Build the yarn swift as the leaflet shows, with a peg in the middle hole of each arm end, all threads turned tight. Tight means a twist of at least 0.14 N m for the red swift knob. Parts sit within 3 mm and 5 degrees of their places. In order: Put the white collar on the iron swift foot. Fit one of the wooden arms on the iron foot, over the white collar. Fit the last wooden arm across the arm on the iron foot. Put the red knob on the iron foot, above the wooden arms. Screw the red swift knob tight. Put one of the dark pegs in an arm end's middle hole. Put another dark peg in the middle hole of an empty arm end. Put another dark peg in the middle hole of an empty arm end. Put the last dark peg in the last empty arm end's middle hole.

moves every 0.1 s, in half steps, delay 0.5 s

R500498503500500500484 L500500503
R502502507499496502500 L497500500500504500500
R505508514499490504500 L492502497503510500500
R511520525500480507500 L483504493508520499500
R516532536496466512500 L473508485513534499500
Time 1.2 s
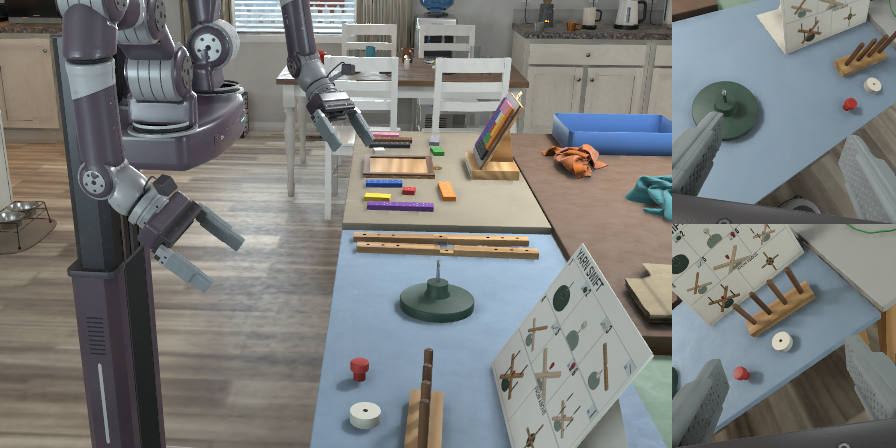C519 R457620547579559486462531413094e410516559 L509606682548568444430492429094e463500717

R518546546494454515500 L465510484518546499500
R517554552493446520500 L461514486522554497500
R511558553489442522500 L460516493524556495500
R506558549487442521500 L463516500523556492500
R501556543486442519500 L467514508524558491500
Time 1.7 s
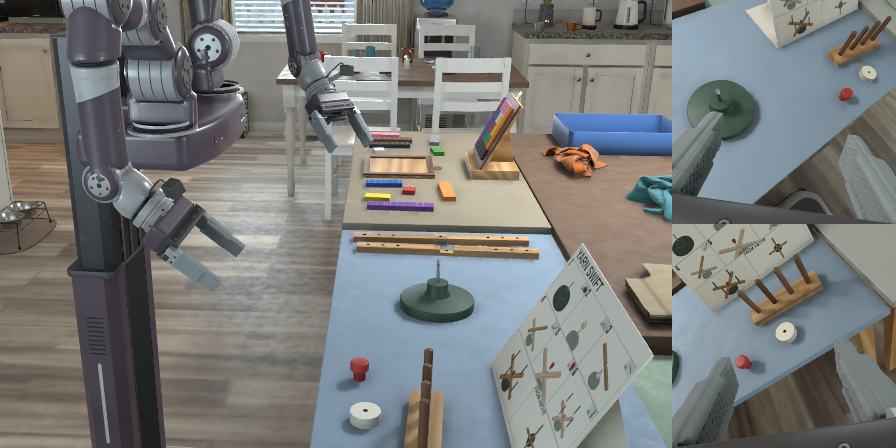C519 R459624552578563497473528408078e413518558 L506607680540570442420496440094e464500716

R496556536485440521500 L471514516525558489500
R493554527481440519500 L477514521525558489500
R494552518480442517500 L485514524527556487500
R493552512479442515500 L493512527526556485500
R494550505479442515500 L498510530525556483500
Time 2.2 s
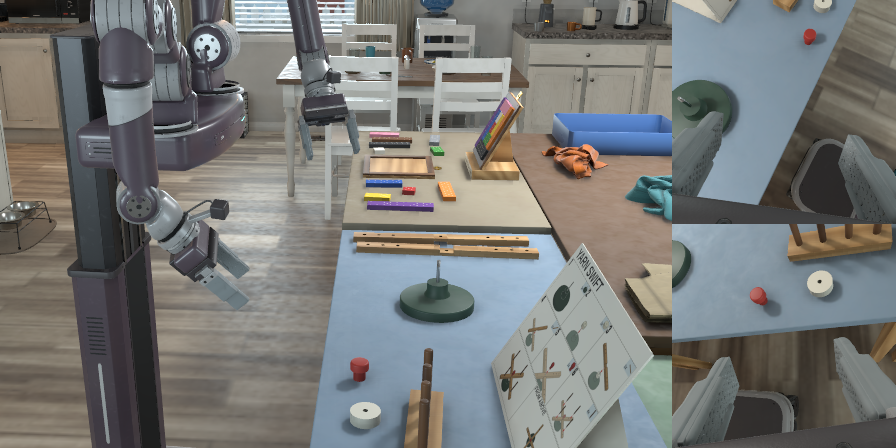C519 R461640564559576526519518403078e426526554 L497611678516581444401509486094e466498715

R497548498476442512500 L505508531525556483500
R502548491475442511500 L512506531524558481500
R507546488474442508500 L520504530523556479500
R513544482472442507500 L526500529524556478500
R520540480472442504500 L531498525522556477500
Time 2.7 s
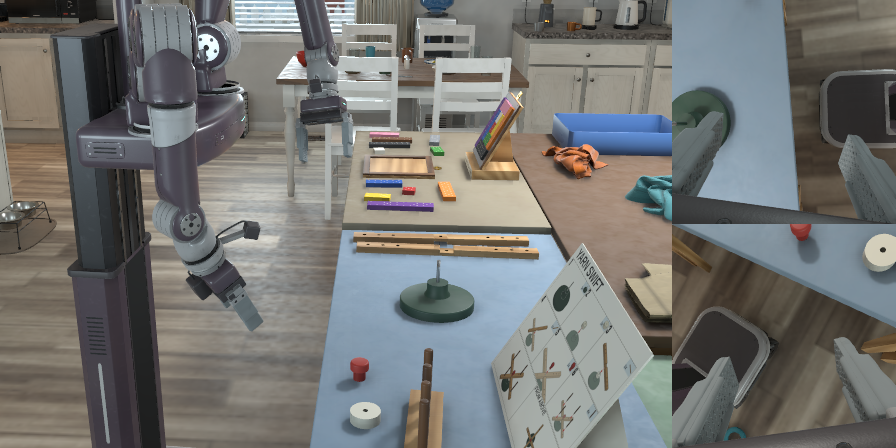C519 R460654568530588536564509424078e440533554 L493614684502592460410519540094e468496713

R528538476472442504500 L536496522522558477500
R533534475472442502500 L541492518521556475500
R543532475471442499500 L547490514519556474500
R551530478474442495500 L550486507519556474500
R560526479472442494500 L552484501517556473500
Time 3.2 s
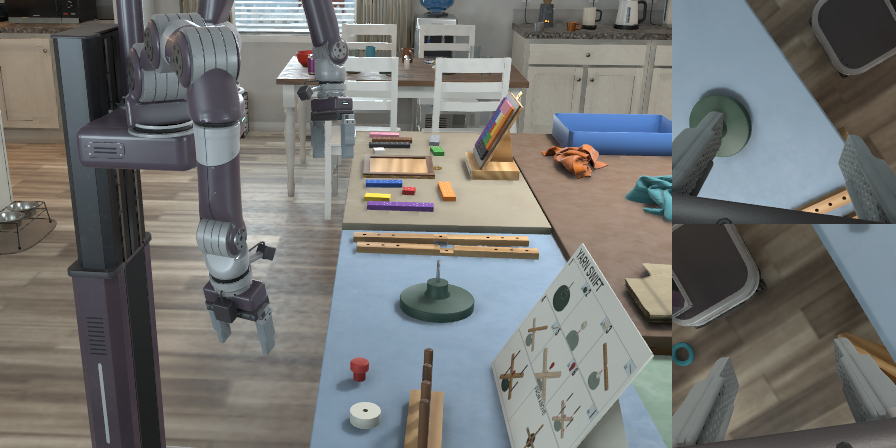C519 R462667564507597524594501467078e454541558 L499615691504598479447520582094e470495710

R569524484472442492500 L548484495516554475500
R577520490473442490500 L543484492514548478500
R583518499474442488500 L533486492510536483500
R590516506475442487500e501542570 L522488494505524486500e504500498
R588512515478444486500e490546572 L510494497503514492500e504498498
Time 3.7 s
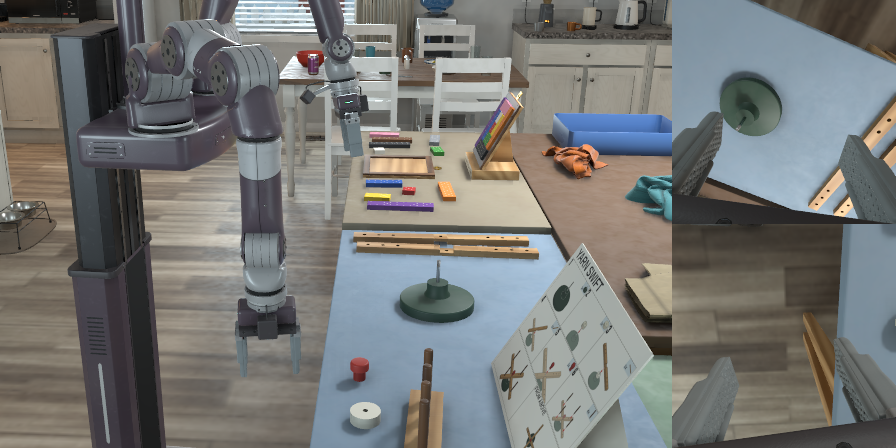C519 R474676558502600501598498520078e466549566 L512612693518598490499510599094e472493708

R579508521481450486500e480546567
R565504520487462488500
R543502516492476491500
R523498509495488494500 L499496502
hold
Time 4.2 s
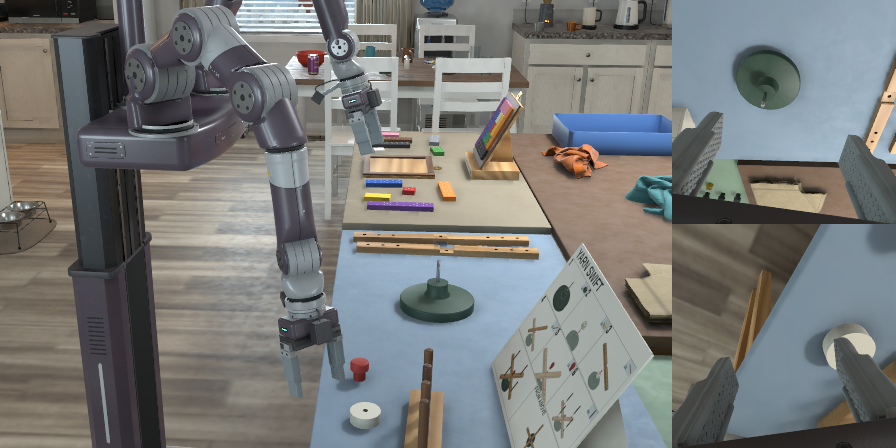C519 R496682558516597483575499567078e469559582 L520610691529595491529500596094e473493706

hold
hold
R499496502500500500500
hold
R500504503
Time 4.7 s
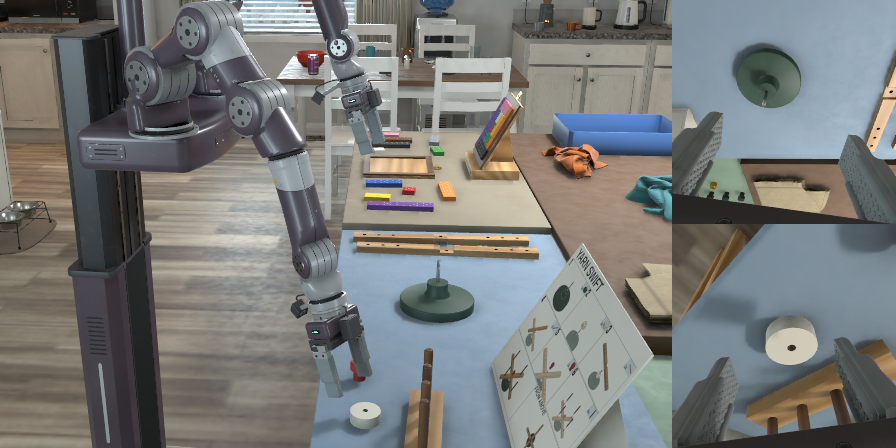C519 R506683561526594480559500581078e466565590 L520610691529595491530500596094e472493706

R504518505500498500500
R509532502
R518540493
R520542490
R518538489
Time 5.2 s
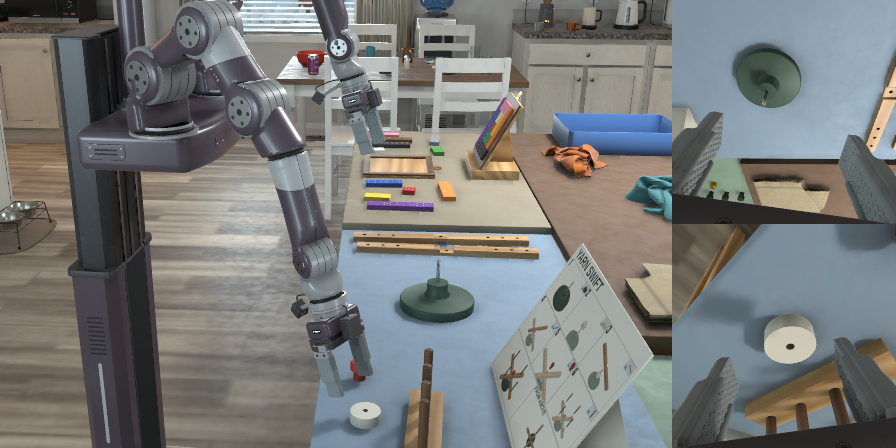C519 R506683561526594480559500581078e466565590 L520610691529595491529500596094e472493706

R514528491
R510518493
R505508496
hold
R499498502
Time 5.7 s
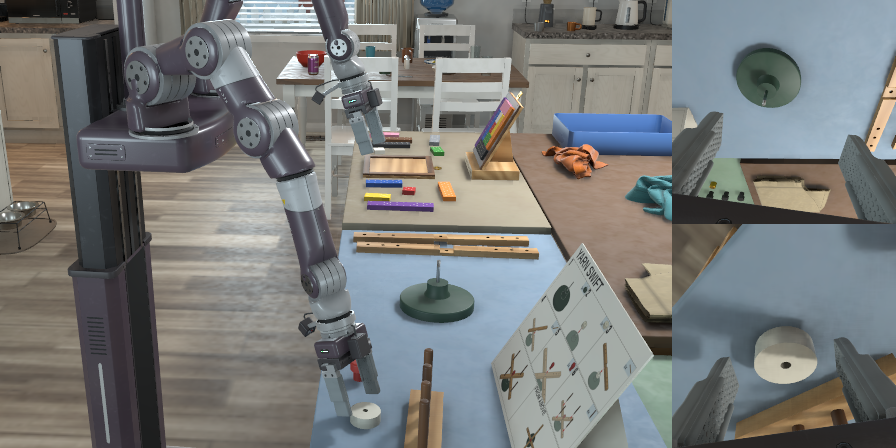C519 R511693559526595481558500581078e471575588 L521610691529595491529500596094e472493706

R499498502500498500460
R498498503500498500460
R498498503500500500460
R499496502500500500460
R499498502500500500490
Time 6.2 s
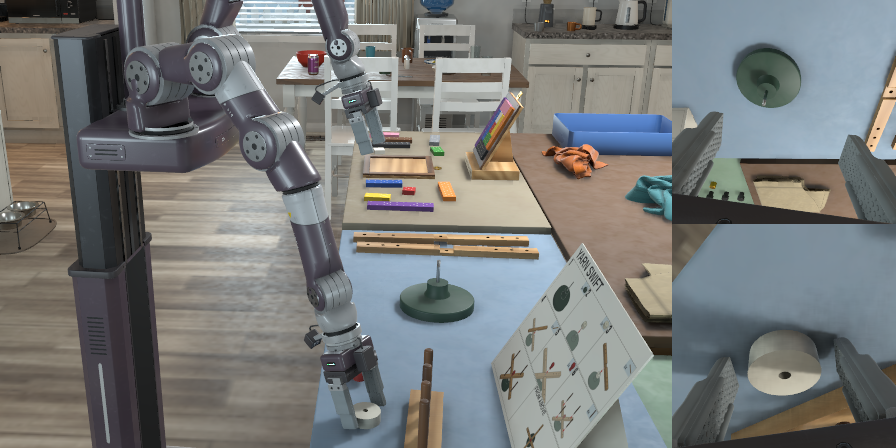C519 R512696558526594480558500581078e472579587 L520610691529595491529500596094e472493706

R499496502500500500490
R496498502500500500490
hold
hold
R499496502
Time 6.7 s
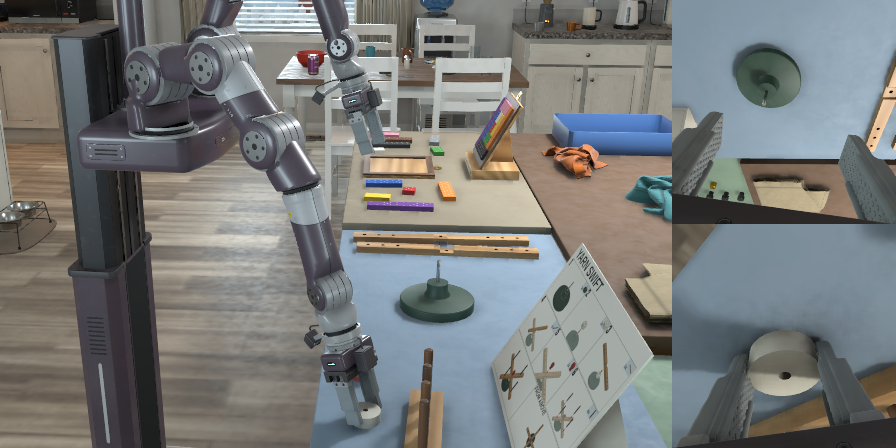C519 R512696558526595481558500582050e472579587 L520610691529595491529500596094e472493706

hold
hold
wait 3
R496496502
R496494502
hold
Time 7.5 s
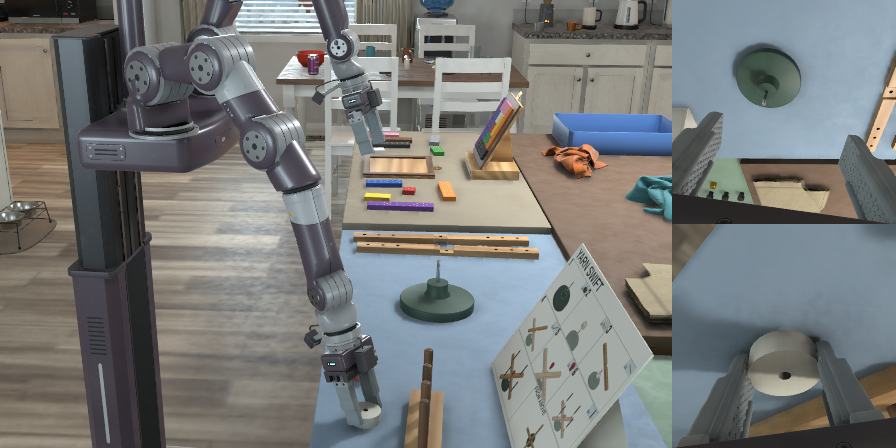C519 R512696558526595481558500582050e472579587 L520610691529595491529500596094e472493706

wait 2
R498482503 L497498520500494500500e506498505
R497464510 L496498542500488500500e504494518
R492446534500494497500 L496498569500480500500
R484442563500490500500 L493500594500474500500
R480444585500484500500 L493498611500468500500
R477454595500482500500 L494498617500466500500
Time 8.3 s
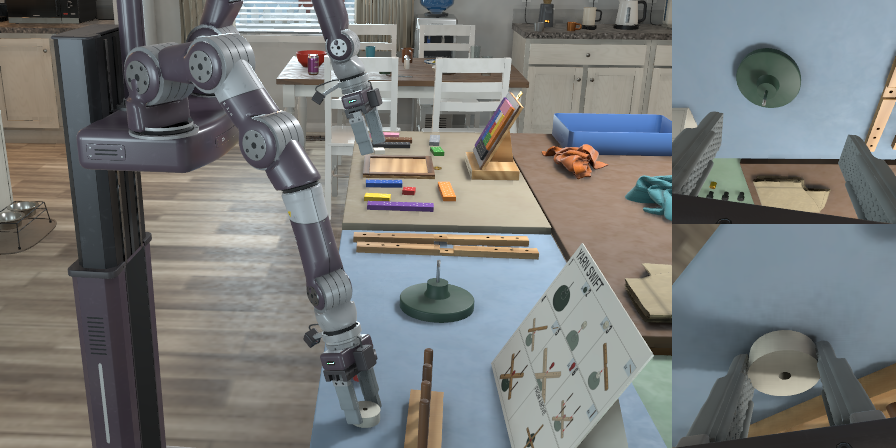C519 R512695558526595481558500582050e472577587 L520610692529595491528500596094e472493707

R482468581500484500500 L495500598500472500500
R489480559502486501500 L494500572500480500500
R492488544503488500500 L496500556500484500500
R493488540501490498500 L497498552501484498500e494502525
R491486543500490500500e496482522 L495498554501484498500e491504526
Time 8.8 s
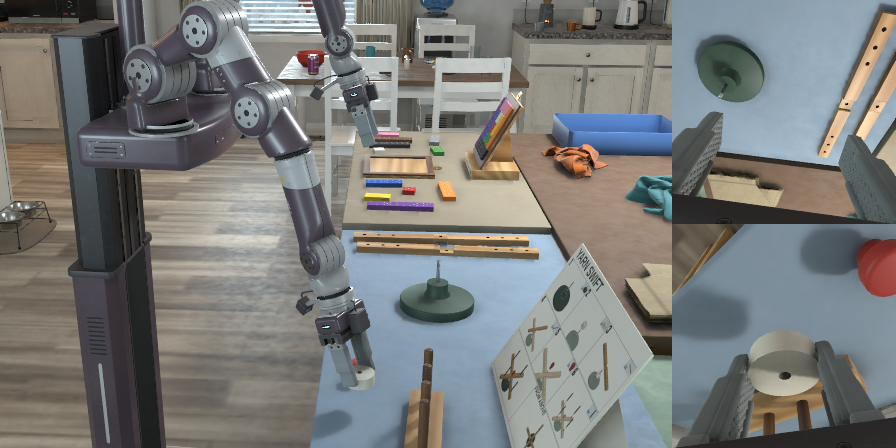C519 R508682574529594483550501587050e466564598 L520609714530595498505500600094e472491717

R492480568500482500500e517466525 L493498574500478500500e490504535
R497472595501474498500e527456535 L492498603500470500500e496504546
R504466612503468500500e532452544 L493498614500468500500e499506552
R514466617503466500500 L492498608500470500500
R521468617503464500500e541460555 L492500586500476500500e497504528
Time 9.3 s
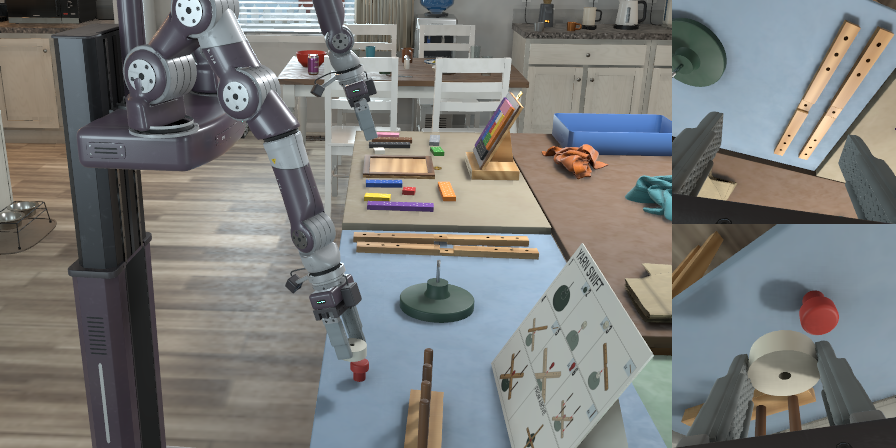C519 R506678586530594486540501592050e461560606 L519610728531595503489500599094e471492724

R525466615503464500500 L492498561501484498500e497506528
R530466611502464501500e531466560 L494498532501492498500e498502513
R535466608502466501500
R536468606503468500500
R540466604501470498500
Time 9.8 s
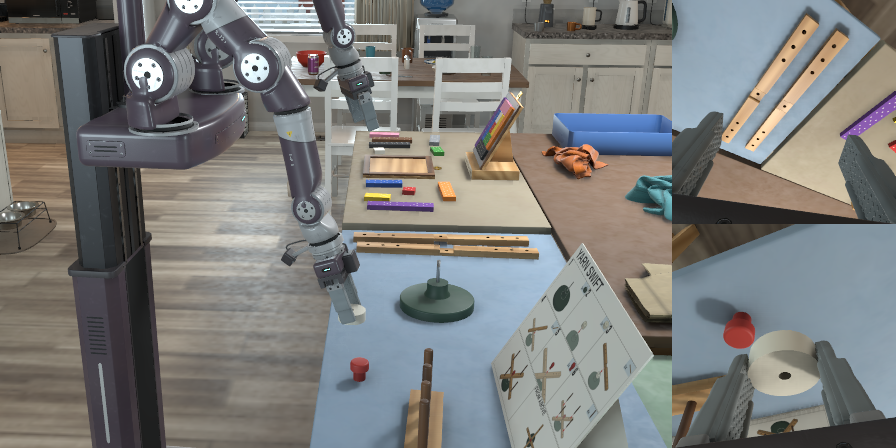C519 R508670613533594494515501599050e469549618 L518610752529595510464501593094e470493734

R539468598500474500500e501490550 L497498500
R538472590500478500500e507492545
R529478568501484498500e516492536 Le498502499
R521482550501490498500e519490529
R510492527e510496517
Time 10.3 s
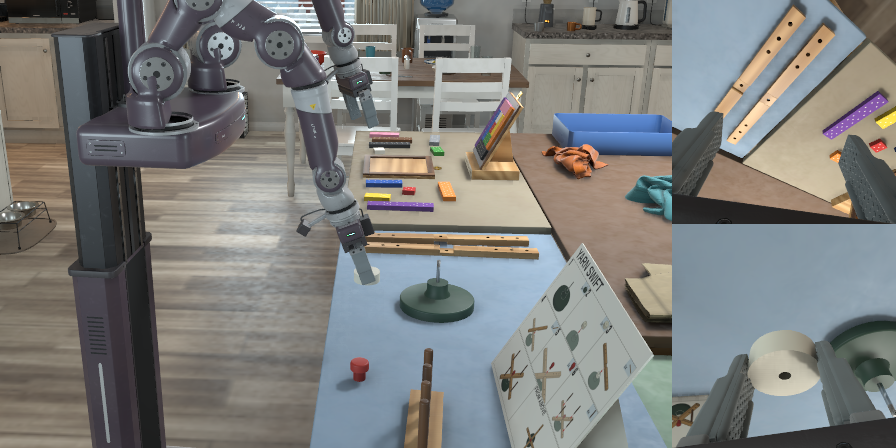C519 R517662640533594504485501599050e473542633 L518610756529595512461500592094e470494736

R505496511500498500500e504500508
hold
hold
hold
hold
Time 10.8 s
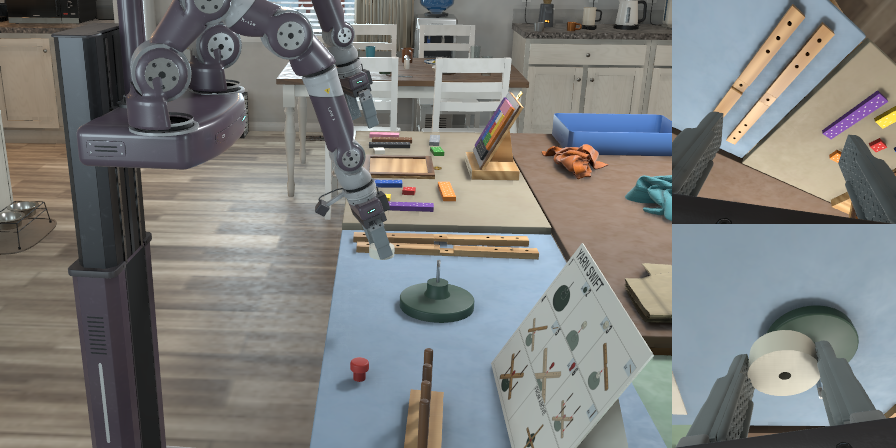C519 R524657655532594509473500596050e476540641 L518610757529595512461500592094e469494736

hold
R498498496 L497496498
L495496496
R498498496
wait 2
Re496502499 B503501497
B512503485
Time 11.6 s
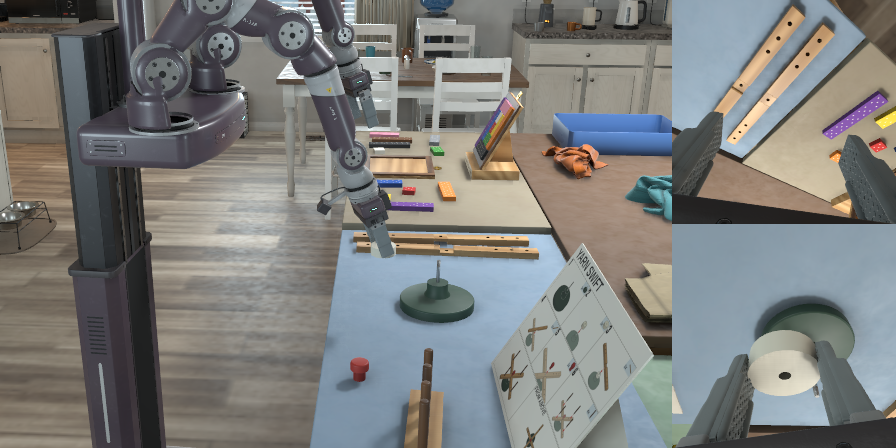C519 R524658655532594509473500596050e476540641 L518610756529595512461500592094e469494736

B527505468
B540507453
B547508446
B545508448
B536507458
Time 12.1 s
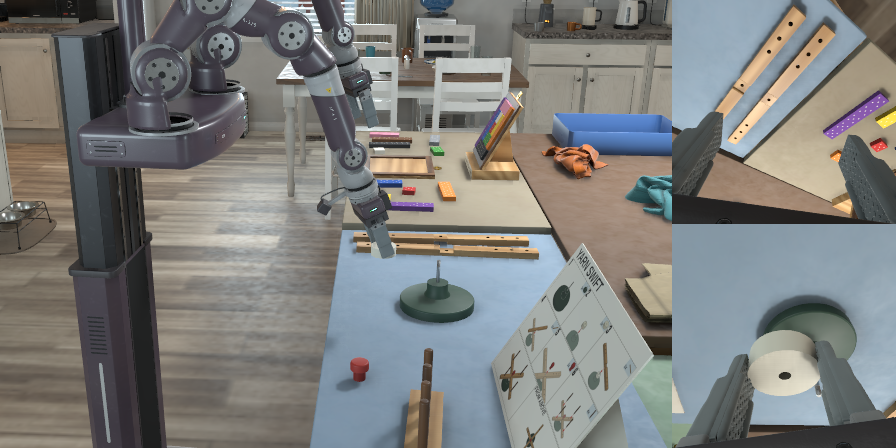C519 R525657653532594508474500597050e477540640 L519609755529595511463501593094e472494735

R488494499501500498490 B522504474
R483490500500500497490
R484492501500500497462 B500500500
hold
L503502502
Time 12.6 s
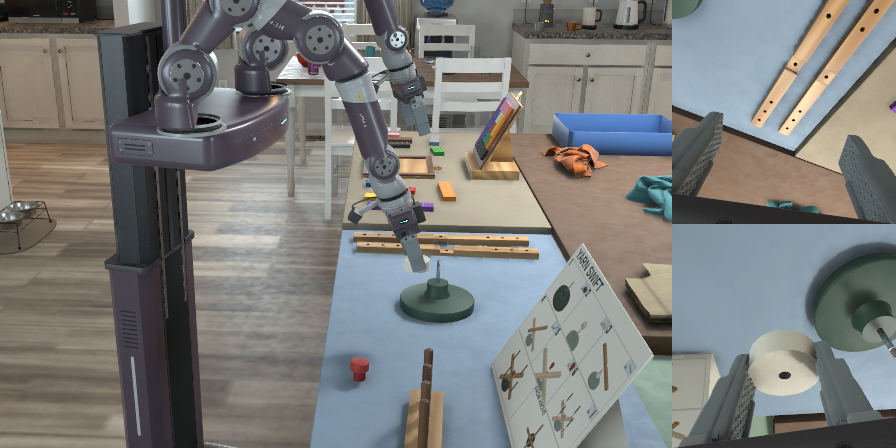C519 R544659634532595503491500600049e492540630 L556611735530595506479500598094e503494724

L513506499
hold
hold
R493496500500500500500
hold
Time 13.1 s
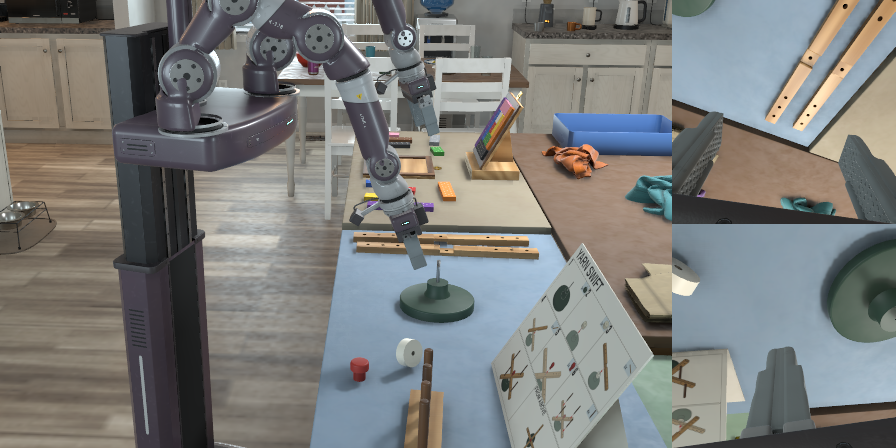C519 R542657633533594502493500600000e493540629 L555609733531595506480501598094e505494723

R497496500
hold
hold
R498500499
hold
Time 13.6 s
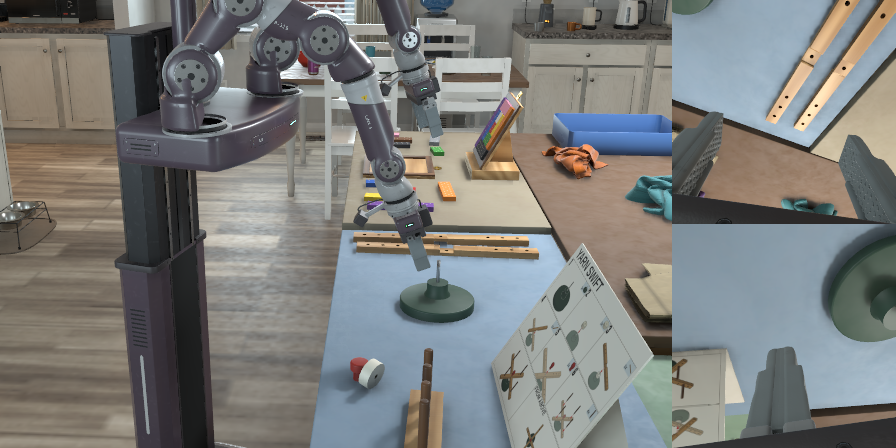C519 R543658632533594502493500600000e493540629 L557610733531595506480500598094e505494723

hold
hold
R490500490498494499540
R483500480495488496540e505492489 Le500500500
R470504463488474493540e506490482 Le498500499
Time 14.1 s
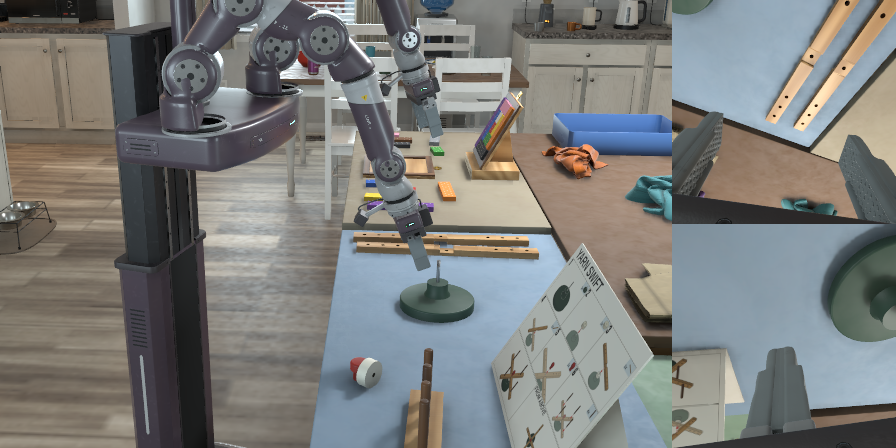C519 R544658632533594502493500600000e493540629 L557610733530595506480500598094e505494723

R459508450479462492540e499494474
R452512440471450489535
R452512440465444490500
R454514444463442490500
R458516449459442492500
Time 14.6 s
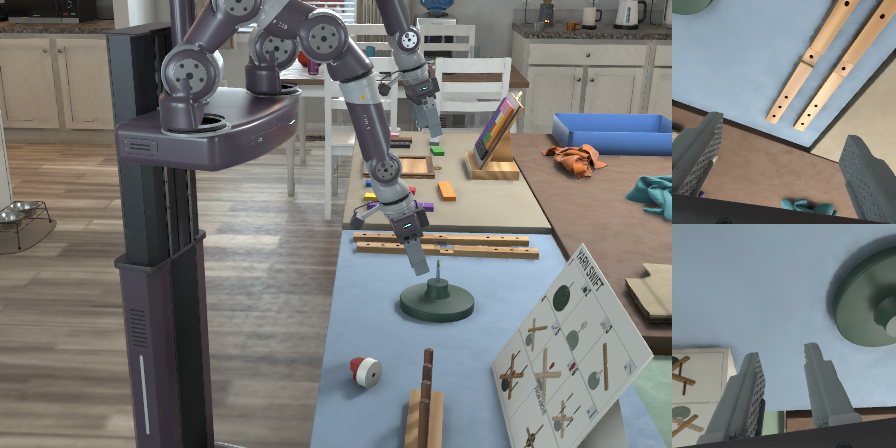C519 R540658629535594501483505599043e494539627 L557610733530595506480500598094e505494723

R462516454458444494500
R462518457455446497500 L497498500
R464518458454446498500
R467518461453448500500
R467520464450450503500
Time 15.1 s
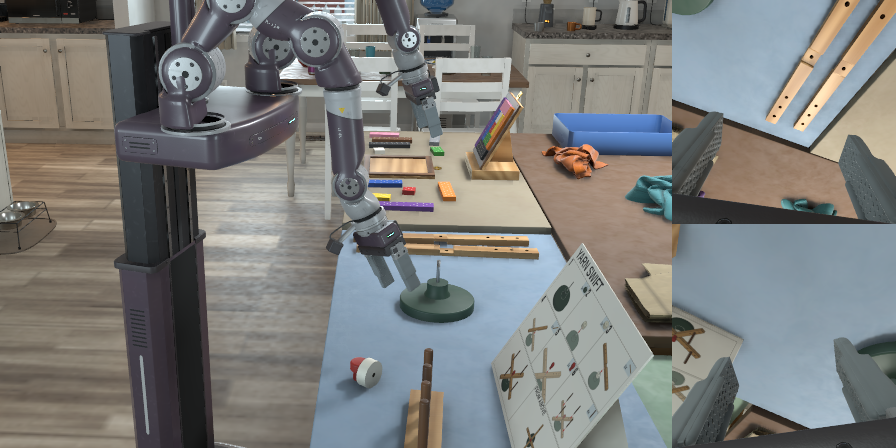C519 R529662614544590494441534573078e491541619 L557610733531595506480500598094e506494723

R470520466449450505500
R471522469450452508500
R471522469448452509500
R472524470446454513500
R476526472447456515500
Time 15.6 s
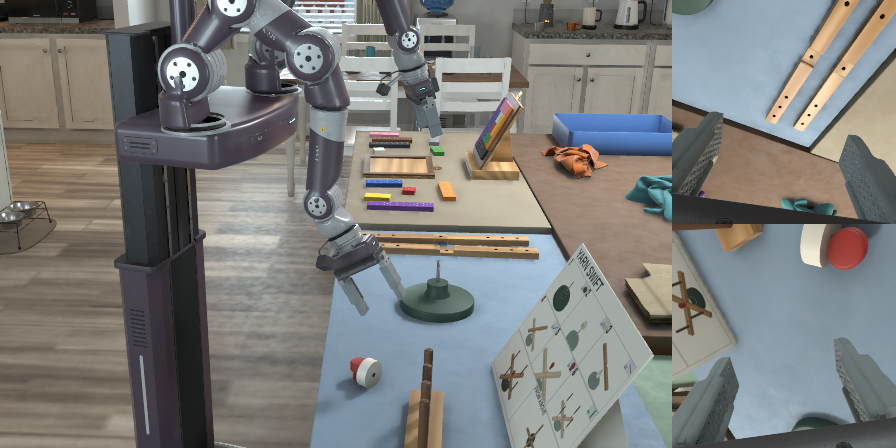C519 R521667604551584481418554519078e489548615 L557610733531595506480500598094e505494723

R478528476447458518500
R479530477447460521500
R481532481452464522500
R485530487459470519500
R490524493472478514500
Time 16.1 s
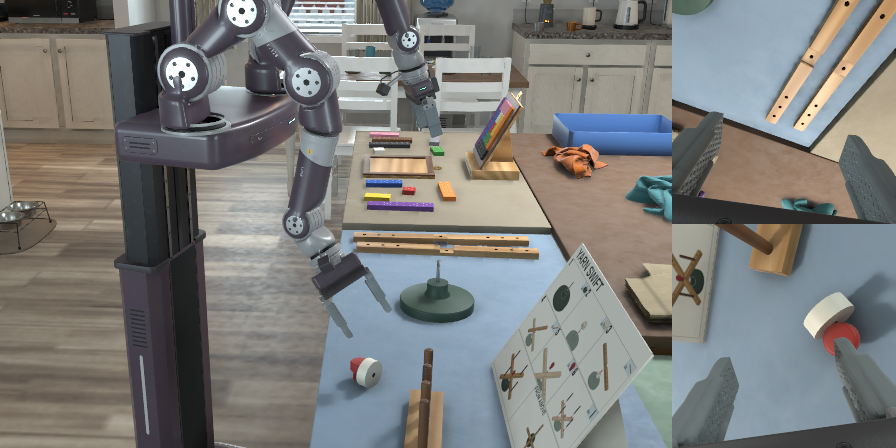C519 R514673596554578467418540460078e489559614 L557610733531595506480500598094e505494723

R495516496483486510500
R498508499491494506500
hold
hold
R497498500
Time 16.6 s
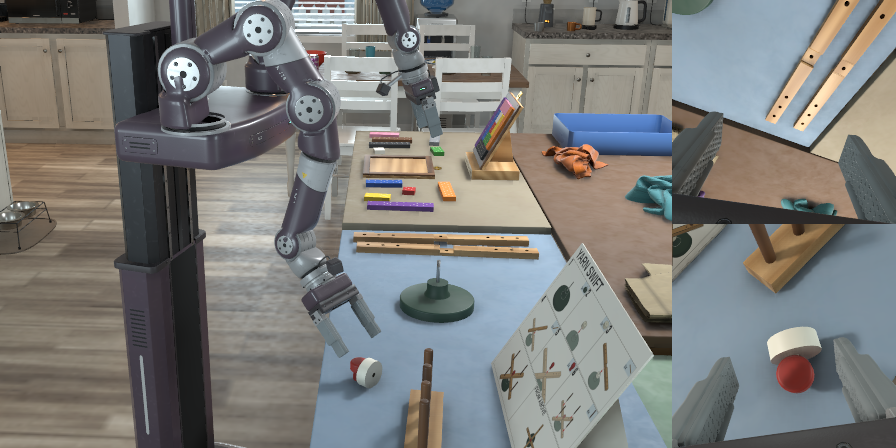C519 R510681592553571454431504428078e489571617 L557610733531595506480500598094e505494723

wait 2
R503510490501498498500
R510522480500496500500
R516536475500496500500
R518542476e505544474 Le498500499
R514536481e514538478 Le500502500
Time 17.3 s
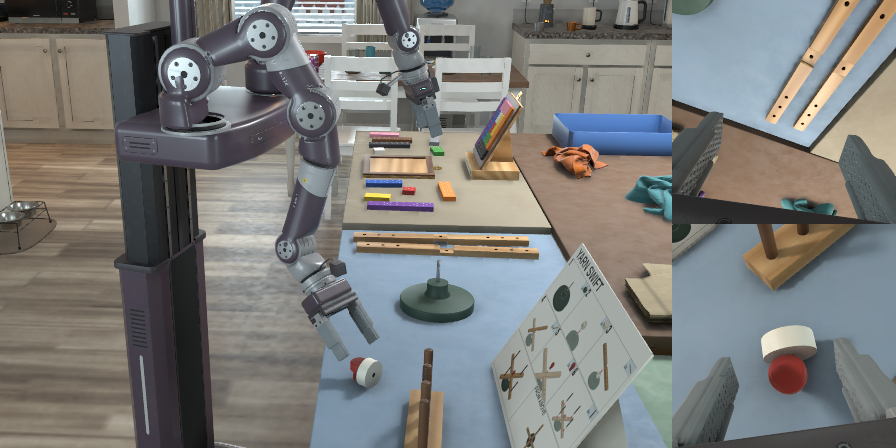C519 R510682592552571453433500426078e489572618 L557610733531595506480500598094e505494723

R508524489e518526486 Le502500501
R505510496
hold
hold
R497498500500500500460
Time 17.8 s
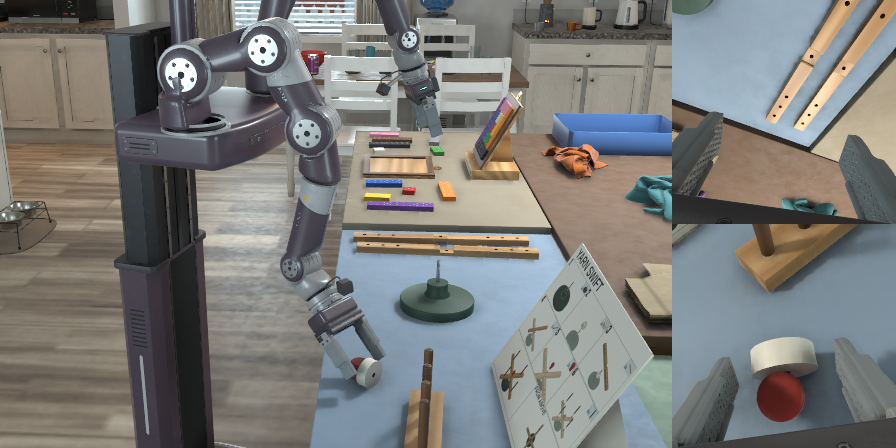C519 R514691586554571454435500424078e490581611 L557610733531595506480500598094e505494723

R498498499500500500460
R498500499500500500460
R498500499500500500490
R497500500500500500490
R497500500500500500490
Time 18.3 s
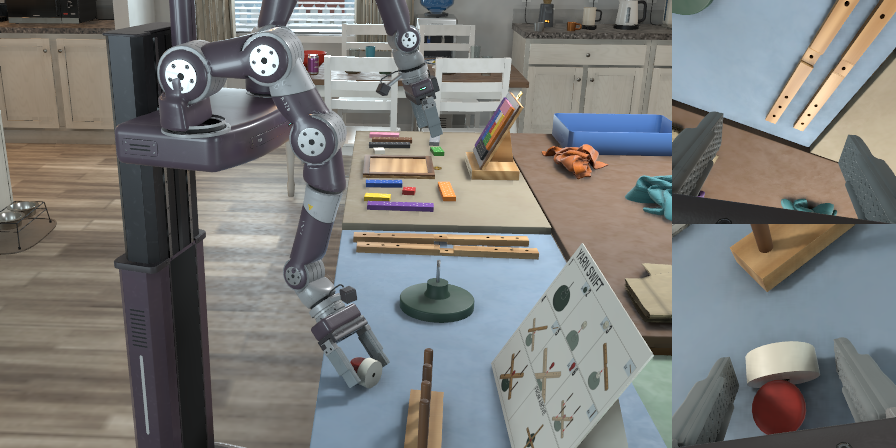C519 R515692586554571454435500424066e491582610 L557610733531595506480500598094e505494723

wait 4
R500488497
R502474497
R510452497
R513432499501500498500
R522414511510506490500
R527406527520514483500
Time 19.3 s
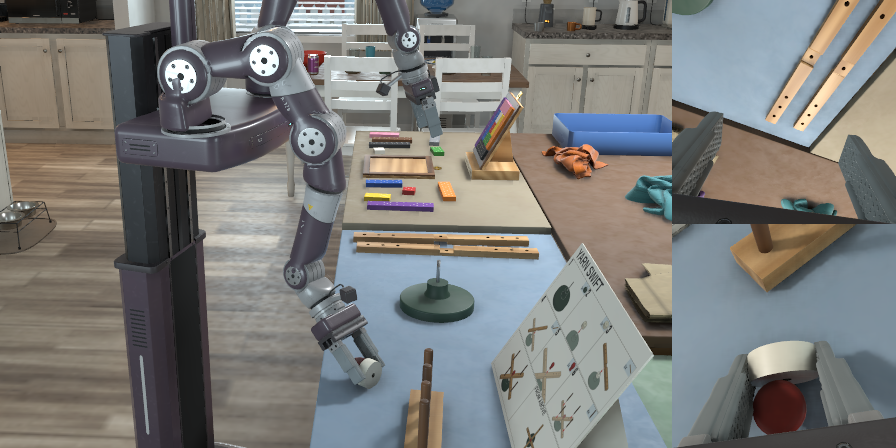C519 R515692586553571454435500424049e491582610 L557610733531595506480500598094e506494723

R533408546533522475500
R535418560541526471500
R538430573548530468500
R543438584552530469500
R541448592557532473500
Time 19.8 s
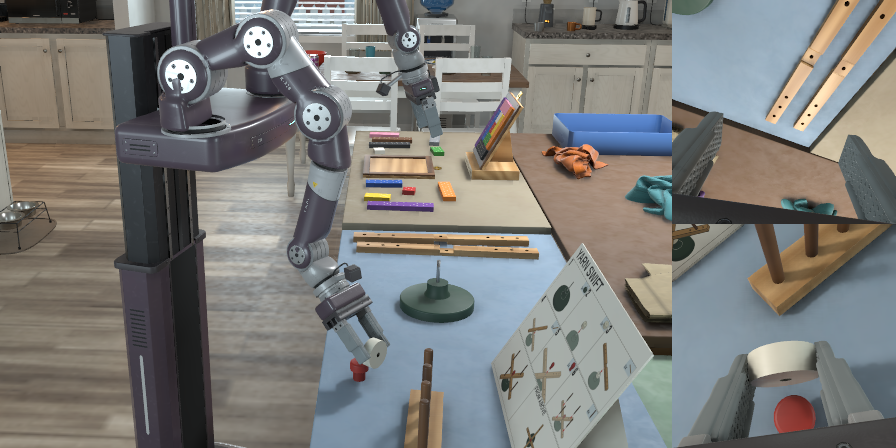C519 R519677587555571456433506426049e494564611 L557610733531595506480500598094e506494723

R541456597559532474500
R541464600561532478500
R542470602563532479500
R542476602565532483500
R539482603564530487500
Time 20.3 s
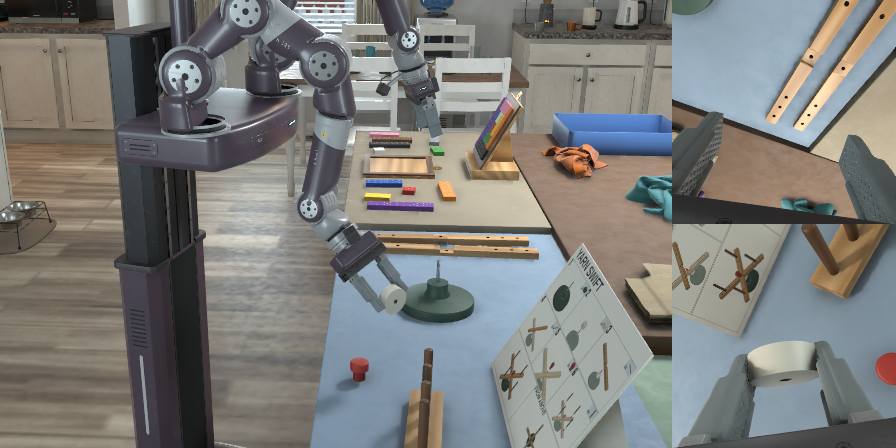C519 R528658604563571469424548456049e494546624 L557610733531595506480500598094e506494723

R538486600564530490500
R538492597566532494500
R537496594566532498500
R534502592565530503500
R532508588565530506500
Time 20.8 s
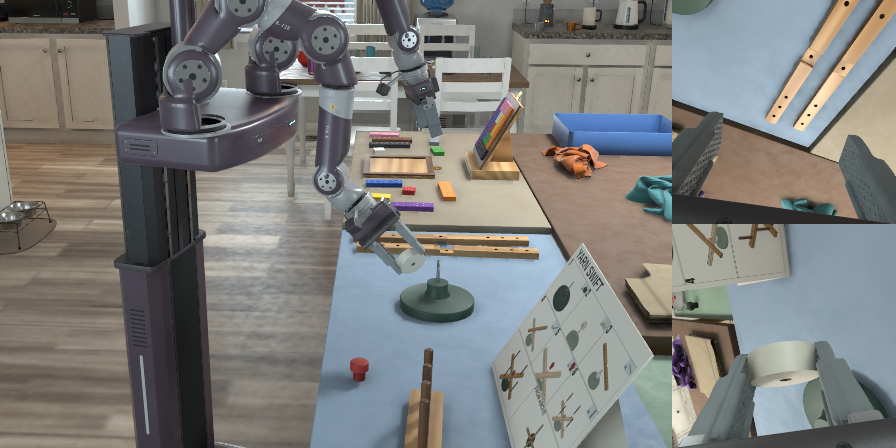C519 R539651630569571487430571512049e492540637 L557610733531595506480500598094e506494723

R531514582566532508500
R528524573563532512500
R525534563559530514500
R519546549548524513500
R514554532533516509500
